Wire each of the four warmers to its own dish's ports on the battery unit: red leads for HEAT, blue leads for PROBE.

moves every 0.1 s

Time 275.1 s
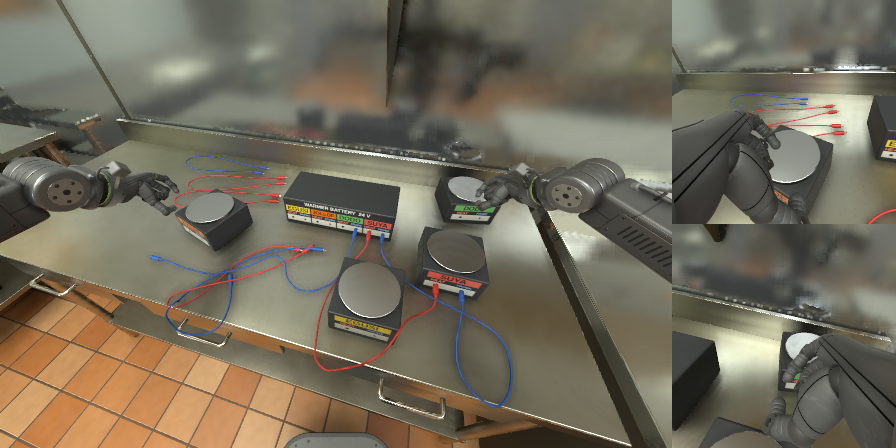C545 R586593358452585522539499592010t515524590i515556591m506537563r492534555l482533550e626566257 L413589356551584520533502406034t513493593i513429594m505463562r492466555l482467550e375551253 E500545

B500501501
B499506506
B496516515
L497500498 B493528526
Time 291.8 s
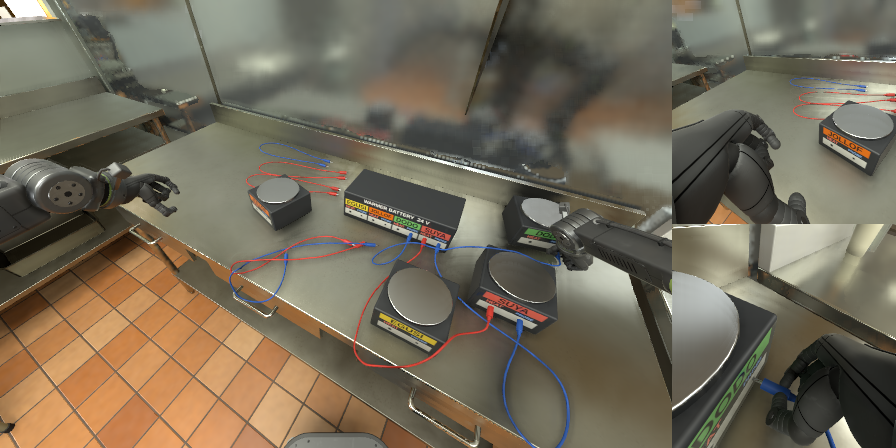C545 R656636350501590543594514468001t515529590i515547592m506538553r492536547l482535543e621564270 L412590356551584520533502406034t513493593i513429594m505463562r492466555l482467550e375551253 E500545

Rt501508496i502492495
Rt501509496i502491494
R501500500t502514493i503487491
R501499502t503521488i504481485
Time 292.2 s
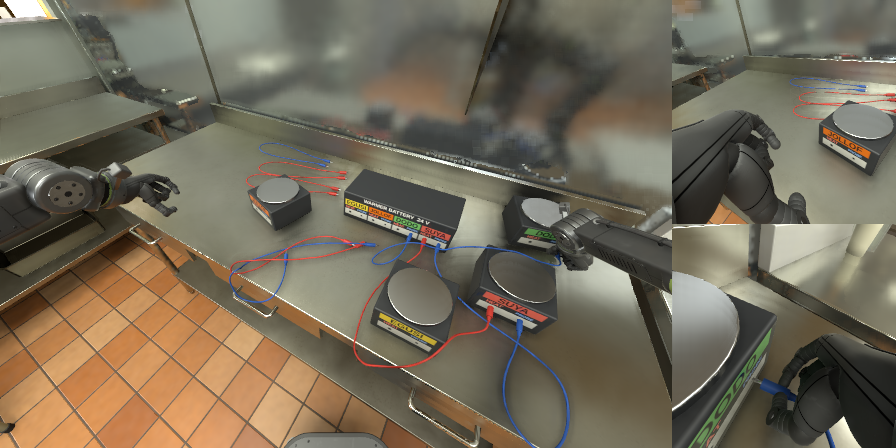C545 R656636350501590543594514468001t515529590i517547592m506538553r492536547l482535543e621565270 L412590356551584520533502406034t513493593i513429594m505463562r492466555l482467550e375551253 E500545

R501499504t503522487i504480484
R501499504t504522486
R501499505i505480483
R501500505
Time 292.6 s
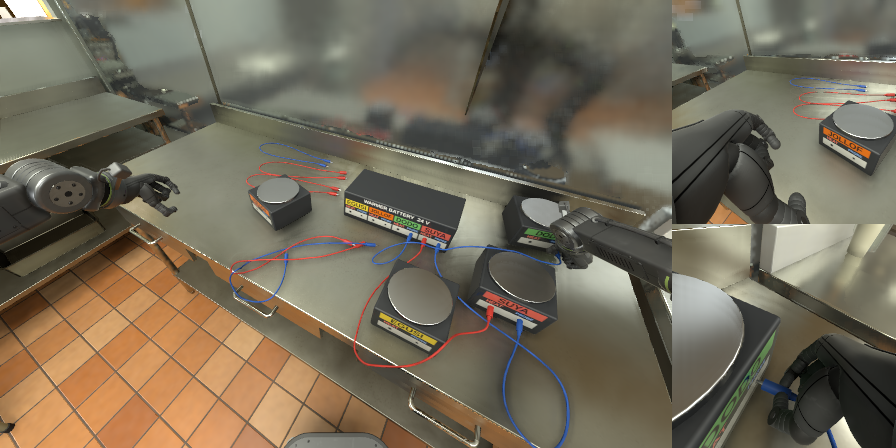C545 R657636351501590543594514468000t514530591i515547592m506538553r492536547l482535543e620565271 L413590356551584520533502406034t513493593i513429594m505463562r492466555l482467550e375551253 E500545

R500500505
hold
hold
hold
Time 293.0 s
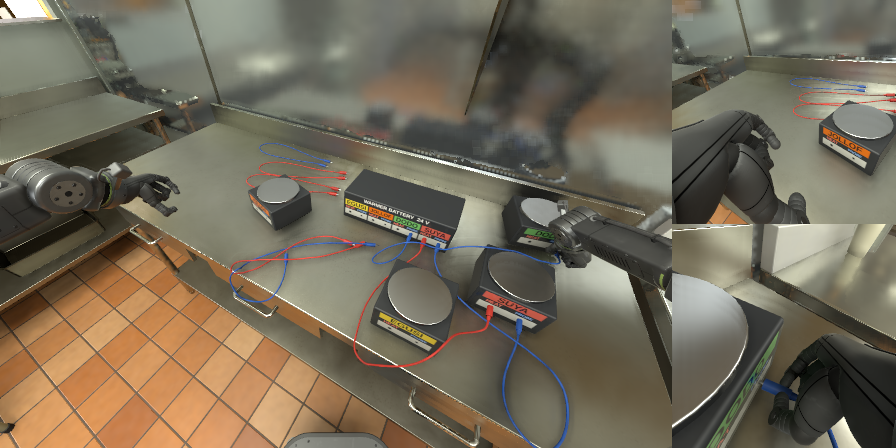C545 R657636352501590543594514468000t513530590i515547592m506538553r492536547l482535543e619565272 L412590356551584520533502406034t513493593i513429594m505463562r492466555l482467550e375551253 E500545

hold
R500499500t504517490i504482487
R500499499t501507497i501492496
Rt500499500i500501500
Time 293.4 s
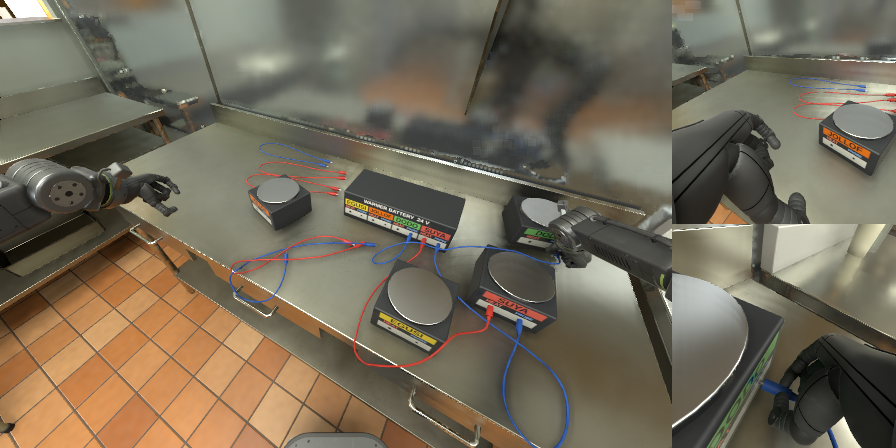C545 R657636352501590543594514468000t514530590i515547592m506538553r492536547l482535543e619565272 L412590356551584520533502406034t513493593i513429594m505463562r492466555l482467550e375551253 E500545

R500499499
R498500495t500498500i500502500
R497500490t500498500i500502500
R495500488t500497500i499503500
